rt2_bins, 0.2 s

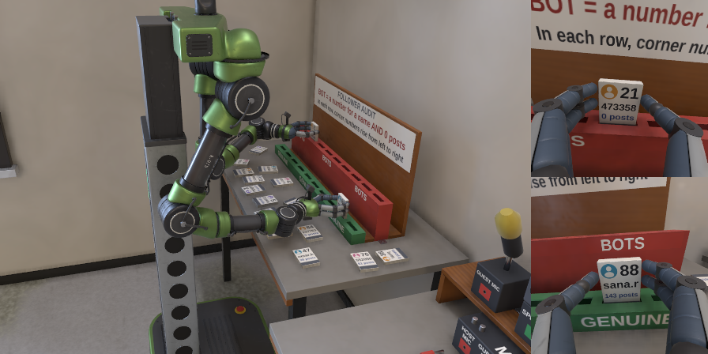R 441 -135 86, 100 0 0, 0 -100 3, 59, tips 0 -38 145, 12 39 147, -12 38 147. L 528 346 179, 100 0 0, 0 -100 -1, 59, tips 0 38 146, 12 -39 147, -12 -38 147. Base. Camera -199 -1367 824, 26 87 -43, 96 -29 1

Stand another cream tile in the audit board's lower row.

0 120 126 135 131 126 126 123 128 127 128 128 128 128 128 128 128 117 130 141 126 121 133 124 128 129 128 128 128 128 128 128 128 128 128 128
